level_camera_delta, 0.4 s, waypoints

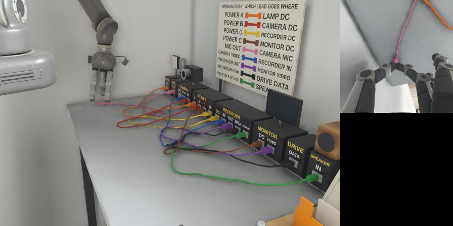R -291 348 1243, -10 99 -2, 8 -1 -100, 0, tips 0 -13 173, 30 100 174, 0 7 174, -30 97 175. Base. Camera 1267, 0 34 94, 100 0 0

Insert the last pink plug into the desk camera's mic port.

R497507500500497500500t500500502i500525482m500502504r500527481 B500500500
